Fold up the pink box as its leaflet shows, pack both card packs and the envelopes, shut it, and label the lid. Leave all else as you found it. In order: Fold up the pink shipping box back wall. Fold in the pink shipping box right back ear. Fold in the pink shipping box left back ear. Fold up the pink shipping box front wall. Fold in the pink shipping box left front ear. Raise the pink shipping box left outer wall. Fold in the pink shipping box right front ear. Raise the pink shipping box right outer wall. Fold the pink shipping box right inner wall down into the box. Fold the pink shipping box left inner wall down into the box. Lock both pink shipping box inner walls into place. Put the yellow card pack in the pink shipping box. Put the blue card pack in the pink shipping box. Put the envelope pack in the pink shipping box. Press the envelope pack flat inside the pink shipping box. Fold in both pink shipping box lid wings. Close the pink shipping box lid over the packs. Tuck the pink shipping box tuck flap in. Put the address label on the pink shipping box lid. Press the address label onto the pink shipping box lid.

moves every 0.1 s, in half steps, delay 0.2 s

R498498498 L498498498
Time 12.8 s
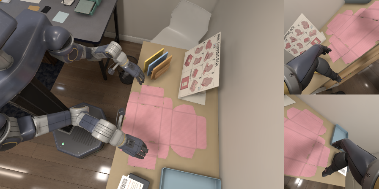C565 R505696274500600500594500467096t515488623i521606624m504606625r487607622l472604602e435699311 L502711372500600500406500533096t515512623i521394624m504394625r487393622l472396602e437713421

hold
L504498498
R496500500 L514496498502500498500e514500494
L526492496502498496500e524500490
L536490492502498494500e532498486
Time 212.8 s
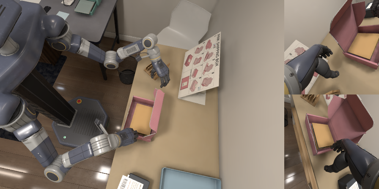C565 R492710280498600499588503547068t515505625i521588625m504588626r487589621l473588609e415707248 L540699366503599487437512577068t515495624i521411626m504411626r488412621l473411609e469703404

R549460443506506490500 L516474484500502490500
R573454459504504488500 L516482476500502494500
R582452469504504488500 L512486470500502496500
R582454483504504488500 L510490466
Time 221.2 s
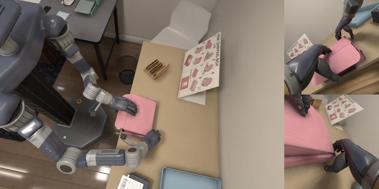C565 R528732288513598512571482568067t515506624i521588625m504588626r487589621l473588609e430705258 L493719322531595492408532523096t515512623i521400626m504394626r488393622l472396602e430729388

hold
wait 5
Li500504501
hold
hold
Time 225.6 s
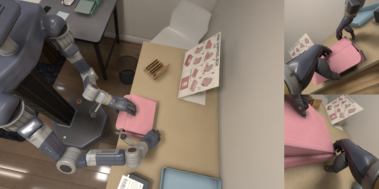C565 R527732288513598512571482568067t515506624i521588625m504588626r487589621l473588609e430705258 L494719321536593492409537520088t515505624i521402626m504402626r488404622l472404606e430729389

Ri499500500 L516494498496500480500t501488501i500504500m500502500
L520494498496500484500t501489501i500504501
L522494498498500490500t501489501i500506501m500502500r500502500
Ri501500500 L526496498t501489501i500507501m500502500l499498499
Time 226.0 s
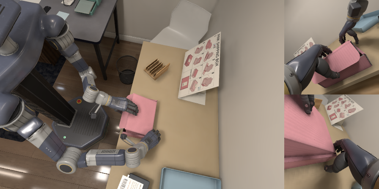C565 R527732288513598512571482568068t515506624i520588625m504588626r487589621l473588609e430705258 L498717320548587489415549519082t515499625i521405626m504401626r488405622l473408608e427730392

L528498496t501489500m500502500
L522502498500498504500t501488500i500507500m500502500
L514504498500500506500t501487500i500508500m500503500r500501500l499497499
L508502500t501486500i500510500m500504500r500503500l499498500
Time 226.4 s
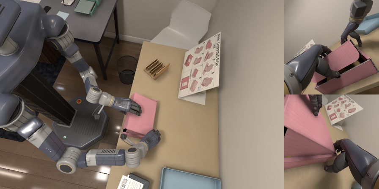C565 R528732288513598512571483568068t515506624i520589625m504588626r487589621l473588609e430705258 L503716319549586489416551518075t515495625i521408626m504403626r488407622l473409609e429729390

L504504502502500504500t501485499m500504500r500504500l499500500
Ri501499501 Lt501484499i500511501m500504500
Lt501487499i500510501r500503500l500502501
Ri502498500 Lt501494500i500507501m500501500r500501500
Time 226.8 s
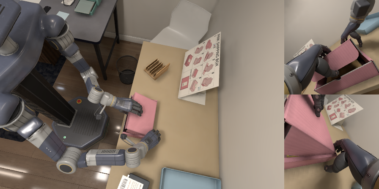C565 R528732288513598512571483568068t515506624i520589625m504588626r487589621l473588609e430705258 L504716319549587489415550519068t515491625i521408625m504407626r488409622l472409608e430729390

L502508502500498506500t501498500i500505500m500499500
L508510500502498516500t501500500i500504500
L512514498506498526500t501500500i500503500m500499500r499500500
L514514498506498528500t500499500m500499500
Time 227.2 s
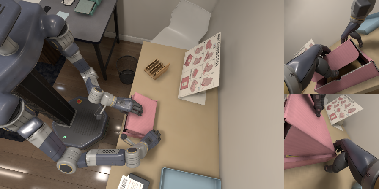C565 R528732288513598512571482568068t515506624i521588625m504588626r487589621l473588609e430705258 L505717319546588490414547518073t515495625i521408625m504406626r488409622l473410609e432729389

L512514498506500530500i500503501m500499500r500499500
L506516500506500530500t501495500m500499500
L498520502506500532500i500505501r501499500
Ri501498500 L492518504506500532500t501489500i500508500m500501500r500501500
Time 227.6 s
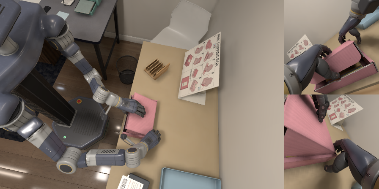C565 R528732288513598512571483568068t515506624i521588625m504588626r487589621l473588609e430705258 L506719319529595494406530519082t515501624i521405625m504403625r487407621l473410609e439725383

L486512504506500528500i500506500m500503500
L474508502504500520500i500505500m500503500
L462502503504500514500t500494501i500505501r500501500
Ri500499501 L456498501502500512500t499497501i500505501m500505501l500501500
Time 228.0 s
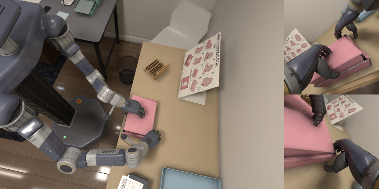C565 R528732288513598512571483568067t515506624i522588625m504588626r487589621l473588609e430705258 L503721319512599497403513520074t516494624i521407625m504402625r487408621l473410609e442722380

L454498501502500510500t499508500i500498500m500504500r500498500l500495498
L458508503m500504500
L460516507502502506500m500504500
L462522509i500499500m500504500
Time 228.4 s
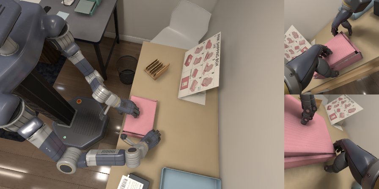C565 R528732288513598512571482568068t515506624i521588626m504588626r487589621l473588609e430705258 L495721319507600499402507519076t515497625i521407625m504405625r487407621l473406608e440723379

L468522506500500502500
Ri500499500 L480514504m500504500
Lm500504501
Ri500499499
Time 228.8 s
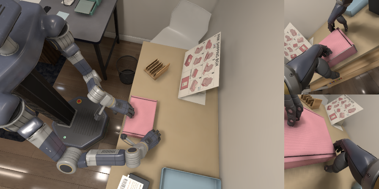C565 R528732288513598512571482568068t515506624i521588626m504588626r487589621l473588609e430705258 L488725320506600499402506520078t515499624i521406625m504406625r487406621l473405607e436725382

hold
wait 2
R510468490502500498500t500506500i500498500m500495500r500495500l499494500 L504460510502504504500
R518434478504502494500t500513500i500499500m500488499r500488500l499488500 L512424518502512504500e552470477
R500418464506512490500t500512500m500488499r500488500l499489500 L528434532502522504500m500499500
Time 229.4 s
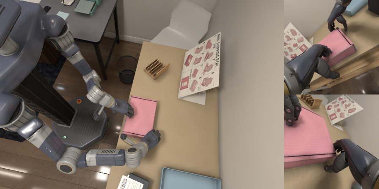C565 R528730287513598513571482568065t515507624i521587625m504587626r487588621l473586609e431704258 L489722321505600500402505521077t515500624i521406625m504409626r487406621l473405607e438724380

R471422454508520488500t500511500m500488500r500488500l500488500 L541466547506532506500
R455436451508526484500t500509500m500489500r500488500l500495500 L547482555506536506500m500497499
R451452453506528480500t500506500i500498500m500497500r500499500l500499500 L549486555504536506500
R449468457504528478500t500508498i500490500m500499499r500501500l500503500 L549490553506536506500m500499500
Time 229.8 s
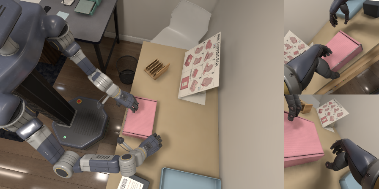C565 R525714277524596515577471557042t515522624i521586625m504571625r487571622l472572609e425705253 L497712330502600502409500542077t515500624i521406625m504408625r487406621l473405607e447720382

R449480461504528478500t500501500i500496500m500497500r500497500l500496500 L549490553506536504500
R450484463504528478500t500502500i500490500r500495500e432548521 L547490553506536504500
R450484463504528480500i500488501r500496500 L547490553506536506500
R450486463502528480500i500488500 L547490553506536506500
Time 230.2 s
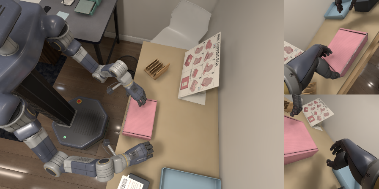C565 R515708267543589511581456538032t515526624i521579625m504567625r487568622l472570609e409717256 L508710341499600507424494565078t515500624i521406625m504406625r487406621l473405607e454717387

R450488463502528478500t500508498i500497499m500497499r500499500 L547488555504536506500
R448490463504526478500t502524492i500492497m500493498 L547490555506534506500
R448494463504526480500t500503500i500497500m500499500 L543490549506532504500
R446502465502528480500t501507498i500491499m500498500 L524492530502520502500
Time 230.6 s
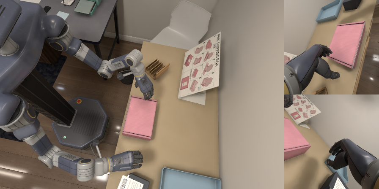C565 R504705258559581502579442520014t516537622i521567624m504563624r487567622l472568609e396726267 L518708353496599512445488582078t515500624i521406625m504406625r487406621l473405607e462710392

R444510465502528478500t499488504i500504501m500503501 L506496512500508500500
R444516465504528478500t499489503i500503501m500503501
R444520467504528478500 L498500500
R442524467502528478500
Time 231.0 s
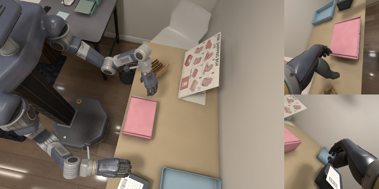C565 R493707250571570490571429502017t515533623i521566625m504564625r487566622l472568609e386733288 L522707357496599514453486587078t515500624i521406625m504406625r487406621l473405607e465707394

R442526467502528480500
R444528469504528480500
R450532469504526478500
R478554468502520484500
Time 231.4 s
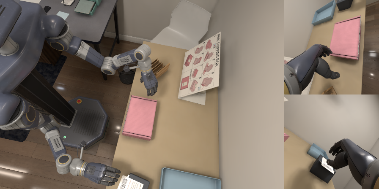C565 R481712242577558475557419486023t515528624i521566625m504566625r487566622l472568609e382732312 L522707357496599514453486587078t515500624i521406625m504406625r487406621l473405607e465707394

R506572472500512492500
R510552482500506496500
hold
hold
